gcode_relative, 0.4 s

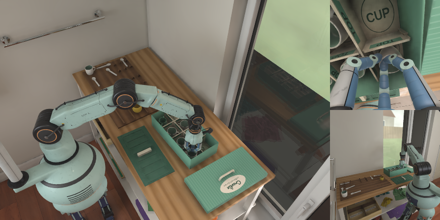R -317 -585 65, -6 5 -100, -74 67 7, 0, tips 0 -14 146, 5 0 146, -5 0 146. Base. Camera -956 -32 1274, 58 -35 -73, -52 -85 0

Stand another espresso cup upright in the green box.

G91 G1 X0.2 Y0.2 Z-5.5 A0.0 B0.0 C0.0 S15.5
